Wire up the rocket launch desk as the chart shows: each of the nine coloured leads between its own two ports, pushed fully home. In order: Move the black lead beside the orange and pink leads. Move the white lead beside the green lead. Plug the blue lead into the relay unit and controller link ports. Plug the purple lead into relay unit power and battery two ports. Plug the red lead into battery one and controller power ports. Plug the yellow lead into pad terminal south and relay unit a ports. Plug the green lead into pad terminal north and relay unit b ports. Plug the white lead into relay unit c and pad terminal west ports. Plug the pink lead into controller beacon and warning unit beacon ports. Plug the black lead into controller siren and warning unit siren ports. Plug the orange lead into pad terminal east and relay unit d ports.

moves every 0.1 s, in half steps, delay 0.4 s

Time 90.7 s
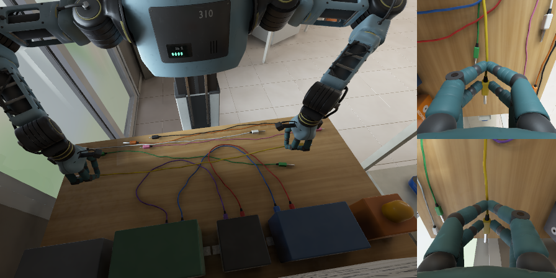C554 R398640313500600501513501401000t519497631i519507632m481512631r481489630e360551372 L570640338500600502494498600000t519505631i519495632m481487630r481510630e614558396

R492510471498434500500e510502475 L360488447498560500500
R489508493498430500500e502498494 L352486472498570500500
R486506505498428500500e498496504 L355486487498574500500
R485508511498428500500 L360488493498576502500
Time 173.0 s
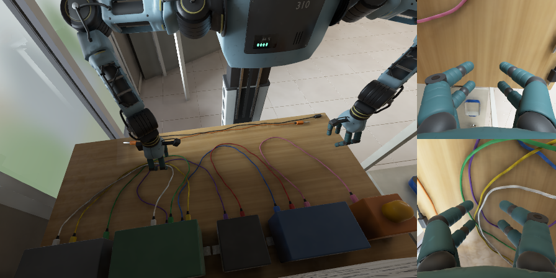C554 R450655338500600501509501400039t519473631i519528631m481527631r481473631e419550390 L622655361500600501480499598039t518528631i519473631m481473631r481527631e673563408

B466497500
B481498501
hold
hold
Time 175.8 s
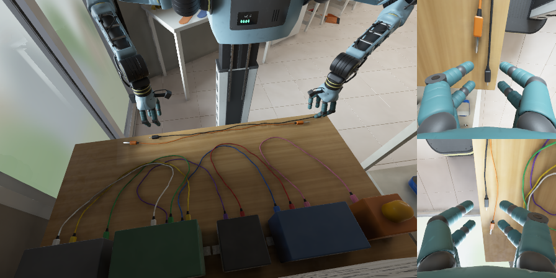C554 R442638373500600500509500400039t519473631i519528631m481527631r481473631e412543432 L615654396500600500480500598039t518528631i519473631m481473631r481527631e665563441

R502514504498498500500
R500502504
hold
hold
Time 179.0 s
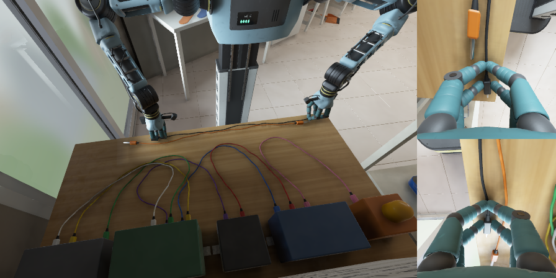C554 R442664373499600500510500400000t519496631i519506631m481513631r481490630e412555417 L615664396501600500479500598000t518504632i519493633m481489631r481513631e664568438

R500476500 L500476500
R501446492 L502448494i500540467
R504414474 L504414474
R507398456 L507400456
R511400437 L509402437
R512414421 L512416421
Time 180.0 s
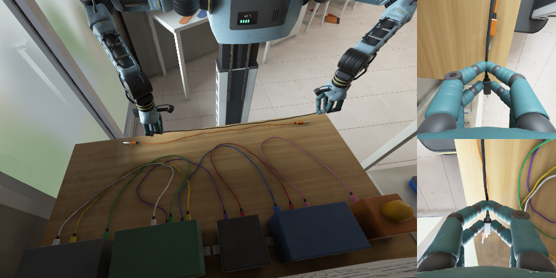C554 R443645364499600500510500400000t519497631i519506631m481513631r481490630e412550421 L616645387501600500479500598000t518504632i519494632m481489631r481513631e665562439

R538482393498496500500e537534409 L515488381498510500500
R556488428498488502500e536524425 L509498406498522500500
R577494484498480502500e524516456 L502508444498536500500
R592498533498470500500e512506479 L498512480496548500500
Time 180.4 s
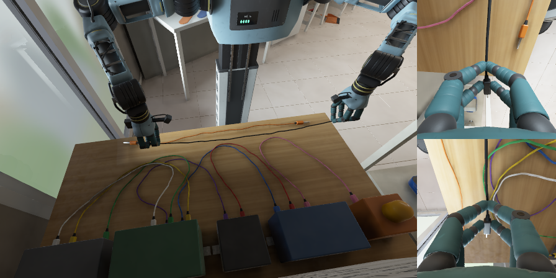C554 R445637345500600501510501400000t519497631i519506631m481513631r481490630e414556410 L619637369500600501479499598000t518503632i519494632m481489631r481513631e663565428

R600500576498464500500e498502504 L493514513496556500500
R604502600498458500500 L491514535498560500500
R608504611500454500500 L490516545498562500500
R614508607502450498500 L492516548500562500500
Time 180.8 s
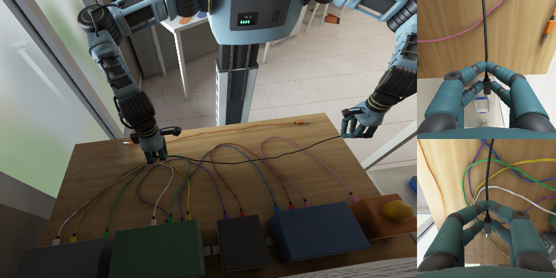C554 R457635331500600501518501402000t519497631i519506631m481513631r481490630e420562396 L620637349500600501495499600000t518503631i519494632m481489631r481513631e658568416

R621514594502446498500 L492514546500560500500
R626518578502444498500 L493514544500560500500
R634520559502442498500e566544423 L495514542500560500500
R639522543500442498500e585546414 L495512542500560500500
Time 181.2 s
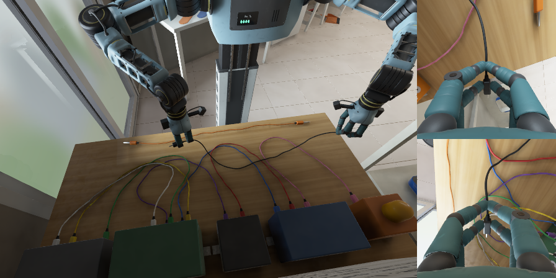C554 R476636348499600499543500410000t519497631i519506631m481513631r481490630e419562397 L619639355500600500532500595000t518503631i519494632m481489631r481513631e659568418

R640520533500442498500 L497512542502560500500
R640520531500442498500 L495514544502560500500
R640516529500442498500 L495514544502562500500
R640516527500444498500 L495514544500560500500
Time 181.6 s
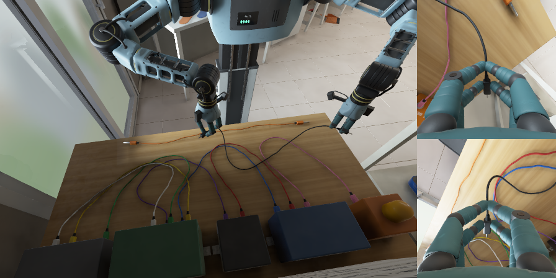C554 R499639360500600500572500431000t519497631i519506631m481513631r481490630e427569387 L618642363500600499565501576000t518503631i519494632m481489631r481513631e661568422

R640514525500446498500e636524452 L495514544500556500500
R640512525500450498500e639518465 L495514544500548500500
R640512525498452498500e640512477 L493512538502538500500
R638512525498456498500 L494510530502528500500
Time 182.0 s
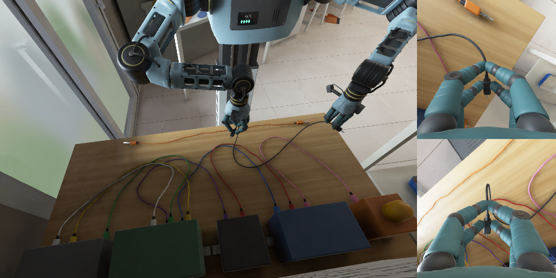C554 R525643365499600500592501461000t519497631i519506631m481513631r481490630e447577373 L617645370500600500589500546000t518503631i519494632m481489631r481513631e663567427

R635512523498460498500 L495506518
R625510520500468498500 L495502510500506500500
R601508516500476496500
R573504512498484496500
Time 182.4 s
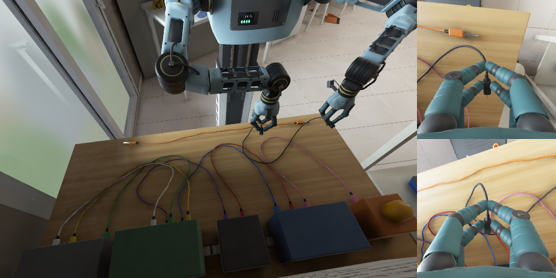C554 R548645369499600501599501488000t519497631i519506631m481513631r481490630e472581365 L616647376500600500598500520000t518503631i519494632m481489631r481513631e664566431

R540502507
hold
R500500500500500498500
hold
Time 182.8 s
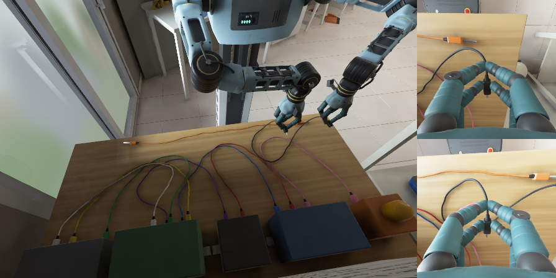C554 R573648373499600501599501511000t519497631i519506631m481513631r481490630e496582367 L616648379500600500599500514000t518503631i519494632m481489631r481513631e664566432

hold
hold
B504500500
B512500500
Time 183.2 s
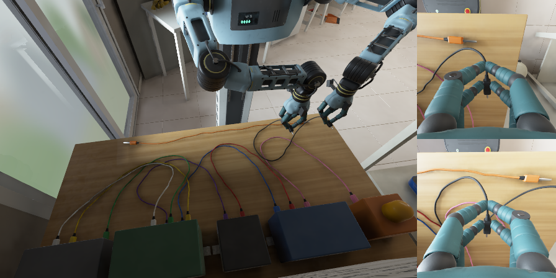C554 R576648373500600500599500514000t519497631i519506631m481513631r481490630e500583369 L616648379500600500599500514000t518503631i519494632m481489631r481513631e664566432

R498500500 B522500500
L498500494 B532501500
B541501501
B547501501
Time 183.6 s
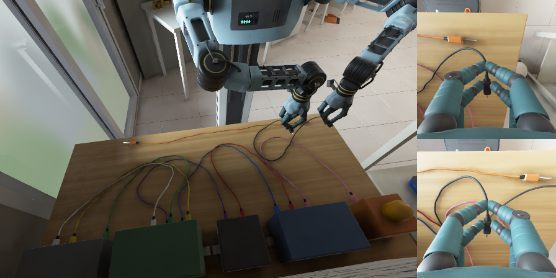C554 R576648372500600500599500514000t519497631i519506631m481513631r481490630e500583368 L616648378500600500599500514000t518503631i519494632m481489631r481513631e664566431

B551501501
B553501501
B552501501
B549501500
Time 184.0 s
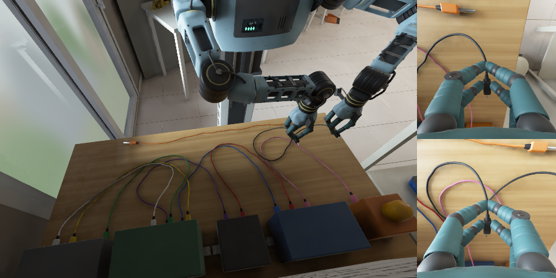C554 R578648360500600500599500514000t519497631i519506631m481513631r481490630e503583355 L618648366500600500599500514000t518503631i519494632m481489631r481513631e666566418

B544501500
B538500501
B529500501
B519500500
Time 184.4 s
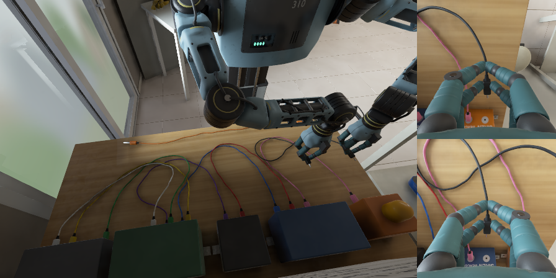C554 R583648335500600500599500514000t519497631i519506631m481513631r481490630e506583333 L622648340500600500599500514000t518503631i519494632m481489631r481513631e669566396

hold
hold
hold
hold
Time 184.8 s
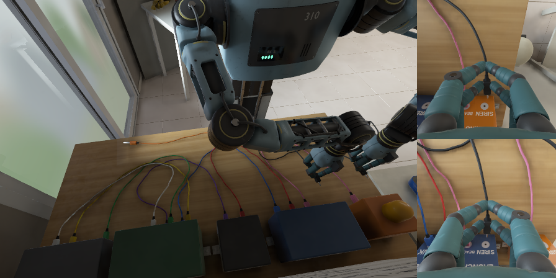C554 R585648321500600500599500514000t519497631i519506631m481513631r481490630e509583316 L625648326500600500599500514000t518503631i519494632m481489631r481513631e672566380

hold
hold
hold
hold
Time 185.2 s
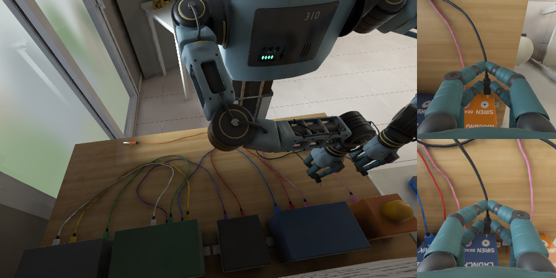C554 R585648320500600500599500514000t519497631i519506631m481513631r481490630e509583314 L625648326500600500599500514000t518503631i519494632m481489631r481513631e672566378

hold
hold
hold
hold
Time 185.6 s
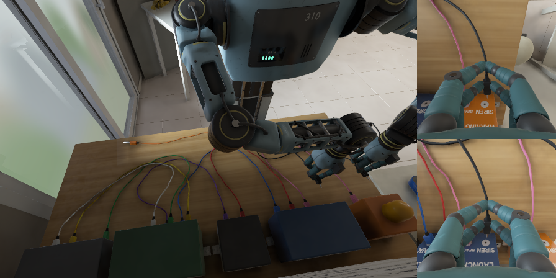C554 R585648319500600500599500514000t519497631i519506631m481513631r481490630e509583314 L625648324500600500599500514000t518503631i519494632m481489631r481513631e672566378

R500514478 L500514478
R502530458 L502528456500502500500
R503542446 L504540446
R502542452 L504542452
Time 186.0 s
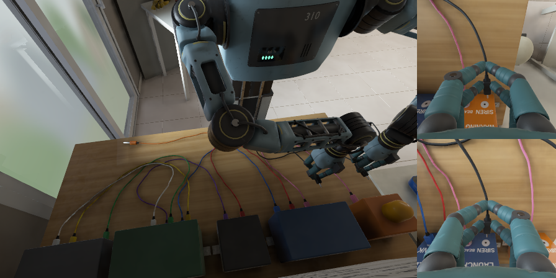C554 R585648319500600500599500514000t519497631i519506631m481513631r481490630e509583314 L625648325500600500599500514000t518503631i519494632m481489631r481513631e672566378

R501530470 L502530472
hold
hold
hold
